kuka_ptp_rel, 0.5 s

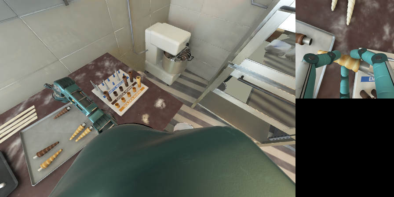R joints -21 39 85 27 -86 101, 644 239 901, 53 -2 -85, 8 -99 8, 29, tips 0 -18 151, 20 11 151, -24 14 152. Torso joints 594. Base. Camera 89 -32 1472, 44 -24 -86, -48 -88 0

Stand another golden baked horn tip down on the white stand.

PTP_REL {A1 3.89, A2 0.39, A3 8.96, A4 -14.58, A5 -6.91, A6 -4.31}
GRIP(14.2)
SET_thumb({thumb_x 0.0, thumb_y -0.9, thumb_z -0.1})
SET_index({index_x 0.0, index_y 0.0, index_z 0.3})
SET_middle({middle_x 0.1, middle_y -0.1, middle_z 0.0})
